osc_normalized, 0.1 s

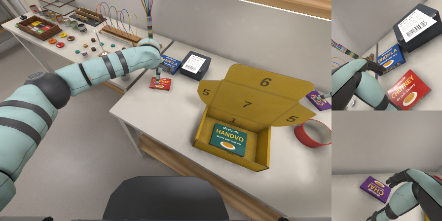R 470 -640 99, 35 10 -93, 24 -97 -1, 76, tips 13 -5 105, 17 84 105, 4 84 106. L 611 27 79, 0 0 -100, -99 16 0, 81, tips 12 13 102, 18 -91 103, 4 -92 104. Base. Head 0 52. Camera 123 -2 551, 53 0 -85, 0 -100 0

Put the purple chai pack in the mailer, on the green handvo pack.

[0.057, -0.107, -0.056, 0.000, 0.000, 0.000, -0.89, 0.000, 0.000, 0.000, 0.000, 0.000, 0.000, 0.000, 0.000, 0.000, 0.000, 0.000, 0.000, 0.000, 0.000, 0.000, -1.00, 0.000, 0.000, 0.000, 0.000, 0.000, 0.000, 0.000, 0.000, 0.000, 0.000, 0.000, 0.000, 0.000, 0.000]
